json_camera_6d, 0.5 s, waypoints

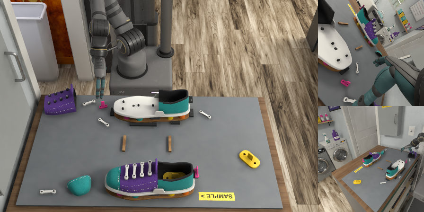R -223 -77 1406, -16 66 73, 8 75 -66, 81, tips 12 -20 98, 18 99 98, 3 99 100. Base. Camera 1997, 1 -67 -75
{"arm": {"position": [-0.223, -0.077, 1.406], "rotation": [0.983, 0.047, 0.175, 0.081, 0.749, -0.658], "gripper": 0.081, "thumb": [0.012, -0.020, 0.098], "index": [0.018, 0.099, 0.098], "middle": [0.003, 0.099, 0.100]}, "base": [0.000, 0.000, 0.000]}

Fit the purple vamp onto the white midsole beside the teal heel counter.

{"arm": {"position": [-0.390, -0.074, 1.431], "rotation": [0.985, -0.024, 0.170, 0.132, 0.742, -0.658], "gripper": 0.081, "thumb": [0.012, -0.020, 0.098], "index": [0.018, 0.100, 0.098], "middle": [0.003, 0.099, 0.100]}, "base": [0.000, 0.000, 0.000]}
